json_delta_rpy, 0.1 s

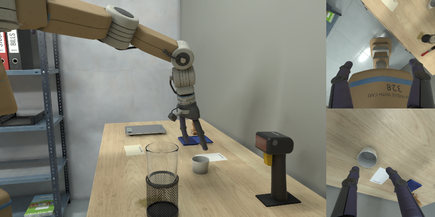R 561 -399 110, 27 1 -96, 22 97 8, 64, tips 0 -60 153, 0 20 157. L 284 -10 491, 0 0 -100, 0 -100 0, 126, tips 0 75 146, 0 -74 147. Camera -177 -787 375, 81 56 -18, 57 -82 -1

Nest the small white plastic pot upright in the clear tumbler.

{"right": {"grip": 0.98, "thumb": {"thumb_x": 0.0, "thumb_y": -1.3, "thumb_z": -1.8}, "index": {"index_x": 0.0, "index_y": 5.6, "index_z": -3.0}}}
